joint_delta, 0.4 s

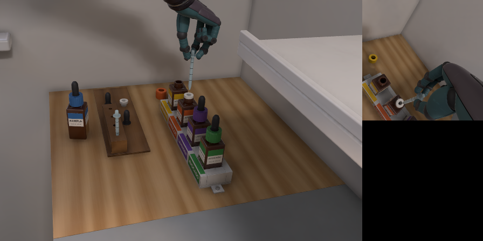R joints 54 41 29 88 -19 20 -6, 589 -295 220, -1 -1 -100, 97 -26 0, 10, tips 15 33 124, 24 56 126, 6 59 125, -10 41 60, -22 41 55. Torso joints 791. Base. Camera -84 -709 534, 71 46 -53, 57 -82 7

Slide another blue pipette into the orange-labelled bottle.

R494508492502496485503490t500505499i499498500m500498499r500500500l501499501 B500500500
